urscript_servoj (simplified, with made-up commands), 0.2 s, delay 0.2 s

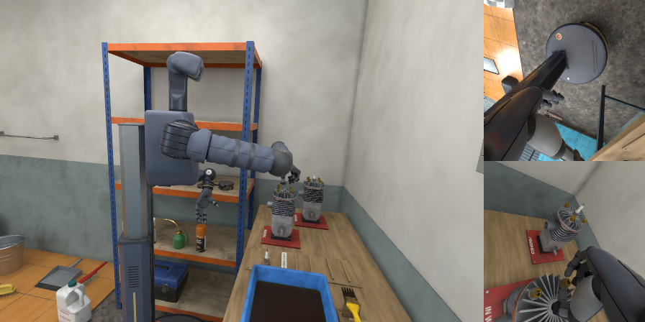R joints 79 5 -84 79 49 -69 53, 586 120 275, -1 0 -100, 90 43 0, 11, tips 17 29 106, 18 66 108, 6 43 74, -10 40 66, -21 39 60. L joints -38 14 9 136 54 -102 136, 199 150 119, 26 -88 -40, 57 -20 80, 96, tips 15 12 123, 21 -106 124, 4 -106 125, -13 -107 122, -28 -104 102. Torso joints 824. Base. Camera 116 -969 602, 20 96 -18, 98 -19 5
right: servoj([1.3702, 0.0786, -1.4713, 1.3839, 0.8590, -1.1994, 0.9328])
right: rq_move(226)
right: set_thumb([0.017, 0.029, 0.106])
right: set_index([0.018, 0.066, 0.108])
right: set_middle([0.006, 0.043, 0.074])
right: set_ring([-0.010, 0.040, 0.066])
right: set_little([-0.021, 0.039, 0.060])
left: servoj([-0.6714, 0.2438, 0.1617, 2.3772, 0.9402, -1.7836, 2.3770])
left: rq_move(0)
left: set_thumb([0.015, 0.012, 0.123])
left: set_index([0.021, -0.106, 0.124])
left: set_middle([0.004, -0.106, 0.125])
left: set_ring([-0.013, -0.107, 0.122])
left: set_little([-0.028, -0.104, 0.102])
set_torso([0.824])
set_base([0.000, 0.000, 0.0000])

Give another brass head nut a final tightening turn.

right: servoj([1.3571, 0.0964, -1.4897, 1.3031, 0.9433, -1.0659, 0.7309])
right: set_thumb([0.017, 0.028, 0.106])
set_base([0.000, 0.000, -0.0004])
